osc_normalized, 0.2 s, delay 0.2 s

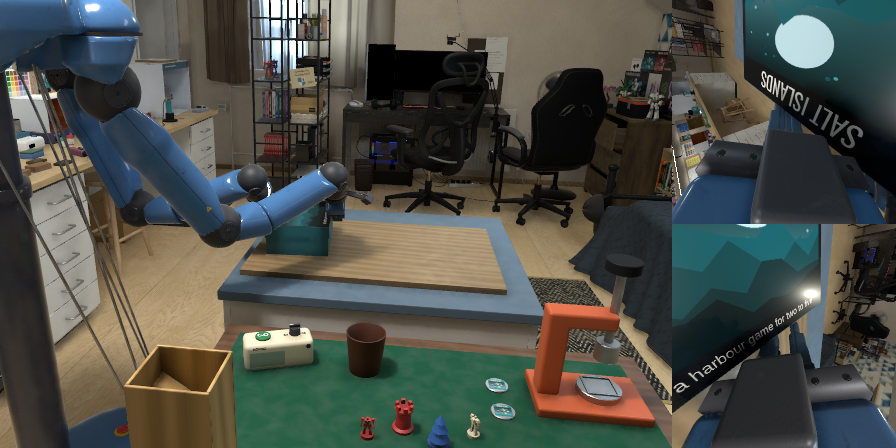R 696 -41 98, 45 59 -67, 37 56 74, 18. L 530 77 86, 45 59 -67, -37 -56 -74, 3. Base. Camera -129 -1313 592, 51 79 -33, 84 -54 2

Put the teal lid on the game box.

[0.008, 0.002, -0.027, -0.004, 0.036, 0.000, 0.61, 0.001, 0.000, -0.011, 0.002, 0.027, -0.003, 0.86, 0.000, 0.000, 0.000]
